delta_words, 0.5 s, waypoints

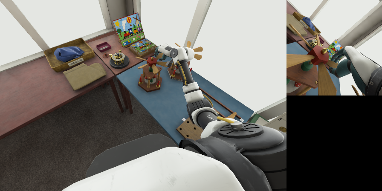R 106 496 655, -23 86 46, -65 -49 59, 20, tips 16 28 124, 23 62 125, 6 64 125, -10 43 56, -22 42 51. Base. Camera 732, 0 84 55, 100 0 0

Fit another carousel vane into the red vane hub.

R right 10 near 19 cw 20 close 15t502517496i499492497m500492497r500500500l500500500 B500500500
